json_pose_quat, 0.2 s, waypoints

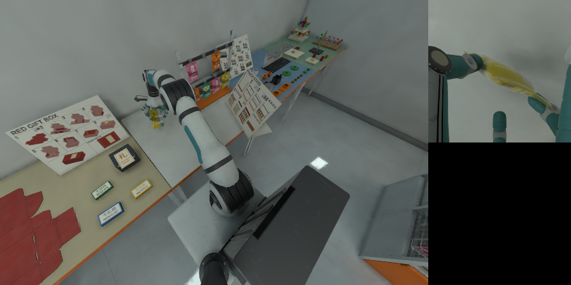R 752 -52 125, -3 23 -97, 11 -97 -23, 72, tips 0 -43 146, 107 -35 135, 26 36 147, -26 36 146, -105 -34 135. Base. Camera -3 137 799, 42 -39 -82, -68 -73 0
{"arm": {"position": [0.752, -0.052, 0.125], "rotation": [0.118, -0.991, -0.057, 0.010], "gripper": 0.072, "thumb": [0.000, -0.043, 0.146], "index": [0.107, -0.035, 0.135], "middle": [0.026, 0.036, 0.147], "ring": [-0.026, 0.036, 0.146], "little": [-0.105, -0.034, 0.135]}, "base": [0.000, 0.000, 0.000]}

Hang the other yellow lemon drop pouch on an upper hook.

{"arm": {"position": [0.728, -0.106, 0.148], "rotation": [0.165, -0.981, -0.096, -0.023], "gripper": 0.069, "thumb": [0.000, -0.041, 0.146], "index": [0.108, -0.036, 0.134], "middle": [0.026, 0.035, 0.147], "ring": [-0.026, 0.035, 0.146], "little": [-0.105, -0.035, 0.135]}}
